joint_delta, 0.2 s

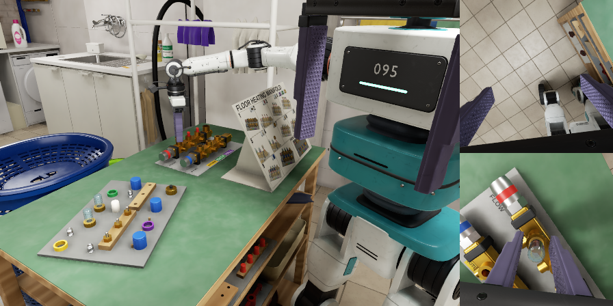R joints 113 101 -121 68 -91 81 166, 258 -720 881, 0 0 -100, -30 -95 0, 38. L joints 115 32 -81 79 -72 115 -127, 474 183 1207, 0 0 -100, 0 -100 0, 128. Torso joints 388. Base. Camera 737 354 1328, -51 -76 -41, -83 55 1

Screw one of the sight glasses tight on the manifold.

R491499506500503498395500 B500500500
